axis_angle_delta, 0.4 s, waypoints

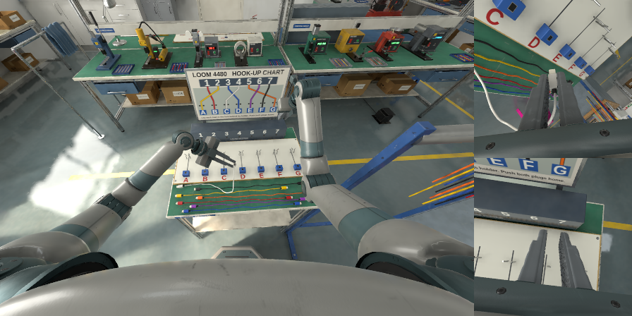R 760 -231 1062, 50 3 -87, 6 -100 0, 19. L 551 26 953, 4 -71 -70, 81 -39 44, 13. Base. Head 0 54. Camera 129 0 1594, 58 0 -82, 0 -100 0

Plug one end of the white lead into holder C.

right position: 0.0 0.0 0.0
left position: 2.1 5.6 -2.4; rotation: -0.04 0.71 0.70 29.3; gripper: 0.0
base: 0.0 0.0 0.0
head: -0.1 0.0
